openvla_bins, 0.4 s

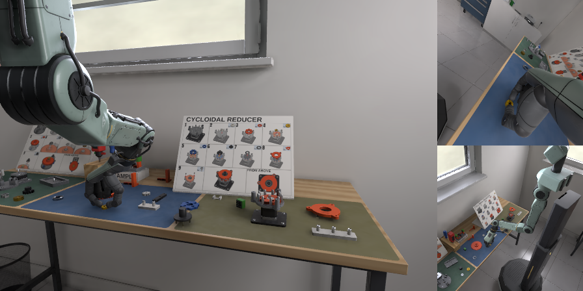R -347 190 776, 1 99 17, -95 -4 30, 5, tips 22 38 128, 24 71 130, 8 52 86, -14 49 77. Base. Camera 1096, -1 -99 -17

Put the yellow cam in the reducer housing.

128 112 125 128 128 128 3 128 127 129 128 128 129 128 128 125 128 128 126 128 128 128
